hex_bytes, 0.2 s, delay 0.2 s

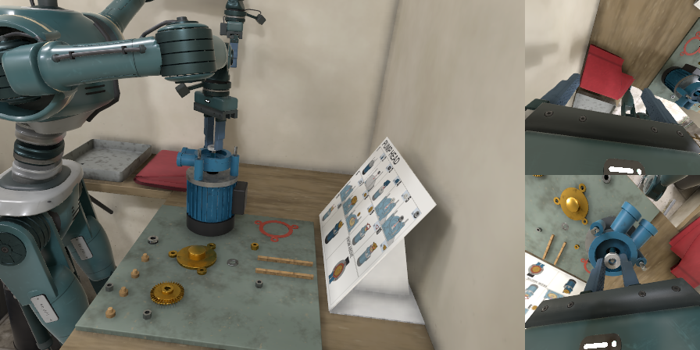R -95 310 949, 0 100 -1, -71 0 71, 27. L -83 156 1340, 0 100 0, 10 0 -100, 110. Base. Camera 553, 3 38 93, 100 -8 0

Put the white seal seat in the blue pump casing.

80380B835800800800C75800800800800800800000800800800
